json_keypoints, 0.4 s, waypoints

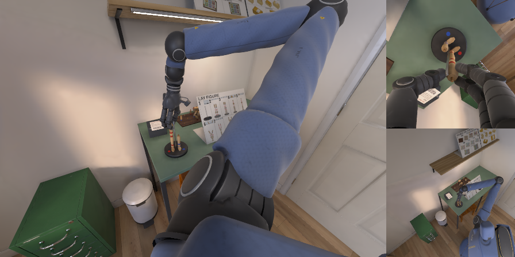R 369 -608 181, 17 -1 -99, 8 100 1, 15, tips 0 -20 175, 15 18 177, -15 18 178. Base. Head -72 32. Camera 79 -93 519, 27 -80 -53, -95 -31 0
{"arm": {"points": [349.4, -607.0, 298.9, 368.0, -625.2, 180.5, 371.0, -590.1, 180.7], "thumb": [0.0, -19.6, 175.0], "index": [15.2, 17.9, 177.2], "middle": [-15.2, 18.3, 177.8]}, "base": [0.0, 0.0, 0.000], "head": [-1.253, 0.558]}

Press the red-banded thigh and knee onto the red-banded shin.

{"arm": {"points": [349.9, -607.8, 302.4, 367.7, -634.2, 183.9, 372.1, -583.0, 184.3], "thumb": [0.0, -28.5, 176.1], "index": [15.2, 27.1, 178.2], "middle": [-15.2, 27.6, 177.8]}, "base": [0.0, 0.1, 0.000]}
